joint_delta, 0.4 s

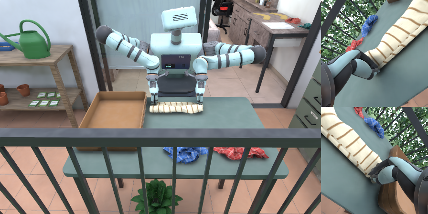R joints 145 65 -117 134 -137 74 -94, 511 -120 839, 2 0 -100, 100 0 2, 0, tips 11 40 102, 19 44 105, 2 46 105. L joints 114 67 -80 133 92 -100 126, 512 113 838, 1 0 -100, -100 0 -1, 0, tips 12 -37 102, 14 -48 104, 4 -45 103. Torso joints 81. Base. Camera 1416 -46 1468, -81 -4 -59, -3 100 -2

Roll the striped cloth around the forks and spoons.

R496499500493513495491503t501490502i499504500m502502500 L497501500498504503495503t500507502i503500501m499496502 B500500500
